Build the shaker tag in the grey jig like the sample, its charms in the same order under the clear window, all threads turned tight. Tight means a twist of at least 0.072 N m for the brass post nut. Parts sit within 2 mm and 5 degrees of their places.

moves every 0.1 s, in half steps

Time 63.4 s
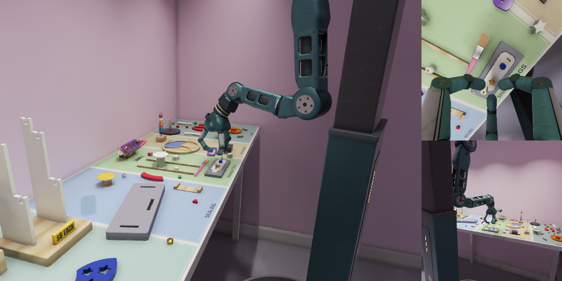C517 R507590503500600501598500480026t500479636i518511636m482511636e574532455

R444500408500428500500
R444500398500424500500
R453500393498424500500
R463500389496422500500
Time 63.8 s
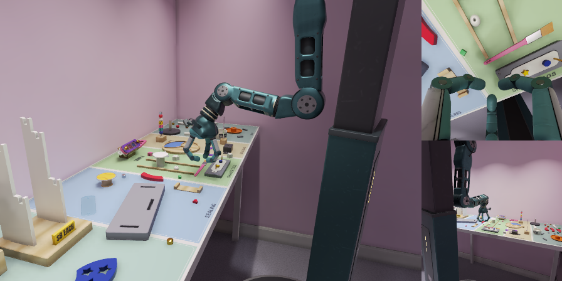C517 R496590481500600501594499535026t500478636i519511636m481511636e574533461

R471500386496422500500
R483500383498422500500
R491500383498424500500
R497500390496428500500
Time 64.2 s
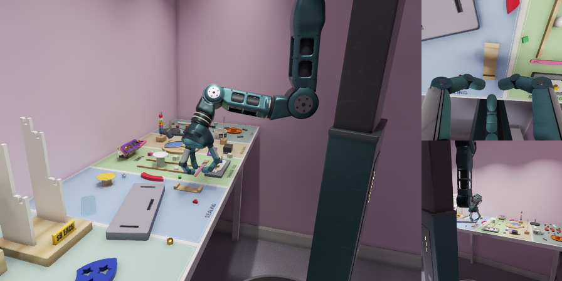C517 R492590457500600501560499580026t500478636i519511636m481511636e569534466

R501500398496432500500
R502506414498442500500
R502512434498454500500
R500520462498466500500
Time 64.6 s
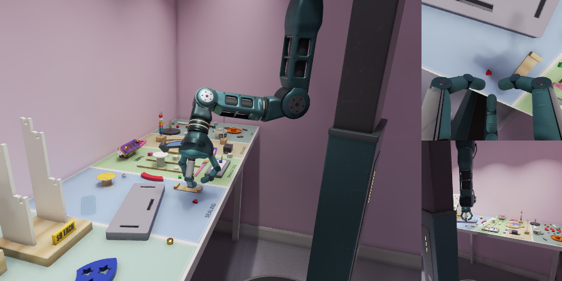C517 R492592440500600501524499597026t500478636i519511636m481511636e563534467

R499522482498478500500
R500516494498488500500
hold
R500502502
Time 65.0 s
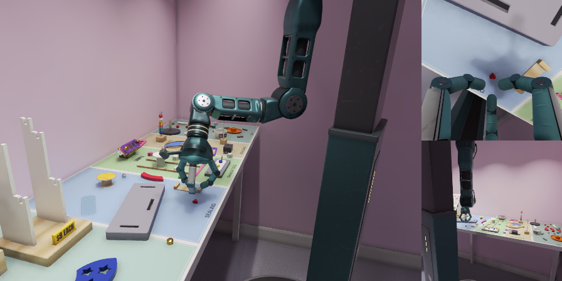C517 R492595439500600500516500599026t500478636i519511636m481511636e560534466

hold
R500500500
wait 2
R500514502500504498500
R498530502500506498500
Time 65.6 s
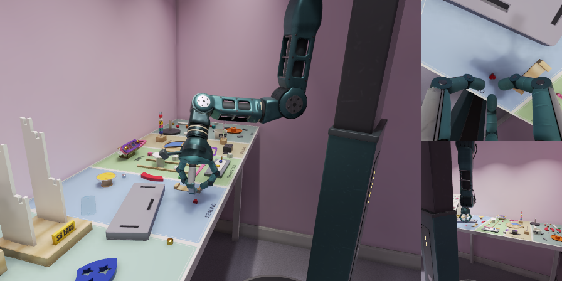C517 R492596439500600500517500598026t500478636i519511636m481511636e560534466

R496540502500506500500
R498542500
R500532500
R500520500
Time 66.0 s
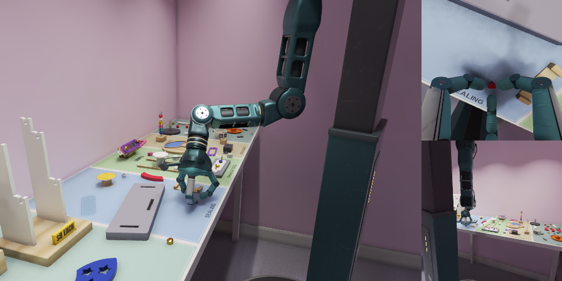C517 R492604439501600500520500598026t500478636i519511636m481511636e559534466

R500510500
hold
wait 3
R500502500
Rt500503500i498499500m502499500
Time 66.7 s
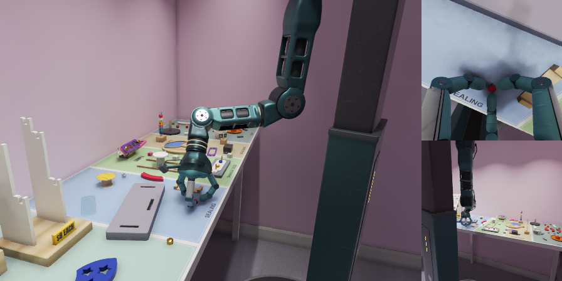C517 R492606439500600500520500598026t500478636i519511636m481511636e559534466

R500500500t500509500i493496500m507496500
Rt500501500i499500500m501500500
Rt500502499i497498498m503498498
Rt500502500i497498500m503498500
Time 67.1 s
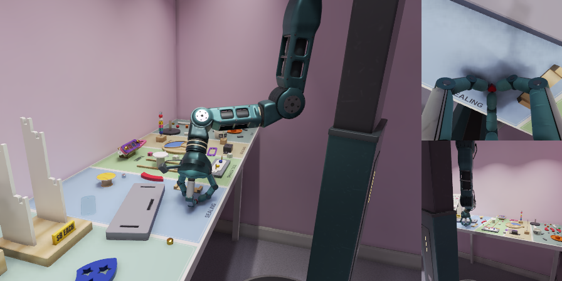C517 R492606439500600500520500598019t500482636i515509636m485509636e559534466

hold
Rt500504501m503498501
Rt500499500i500500501m501500500
Rt500502499i497498498m503498498
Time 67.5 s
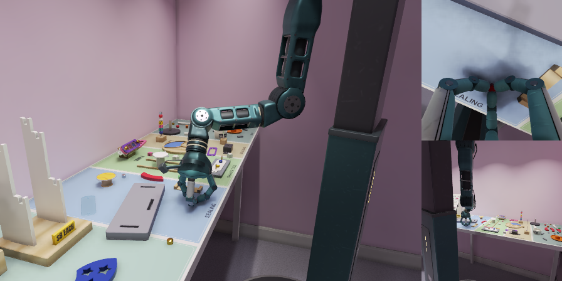C517 R492606439500600500520500598011t500486636i512507636m488507636e559534466

Rt500502500i498499500m502499500
Rt500501499i499499499m501499499
Rt500502499i497498498m503498498
Rt500504497i494497496m506497496
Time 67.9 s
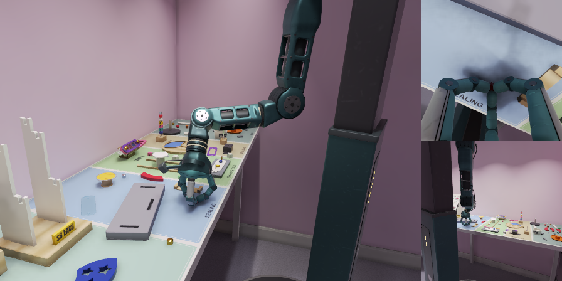C517 R492606439500600500520500598008t500487636i511506635m490506636e559534466

hold
hold
hold
R500498500
R500494500
